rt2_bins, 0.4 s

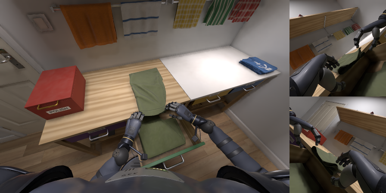R 433 -157 170, 45 59 -67, 41 54 74, 47, tips 15 15 124, 21 78 125, 4 78 125, -13 78 122, -28 80 109. L 377 23 167, 68 -24 -69, -65 23 -73, 54, tips 15 -11 124, 21 -80 125, 4 -81 125, -12 -80 122, -28 -84 109. Base. Head 0 52. Camera 125 0 729, 62 0 -79, 0 -100 0

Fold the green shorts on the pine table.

0 126 131 126 129 127 128 128 128 128 128 128 128 128 128 128 128 128 128 128 128 128 128 127 125 125 128 127 130 131 128 125 128 128 129 128 128 129 128 128 128 128 128 132 128 128 128 128 128 128
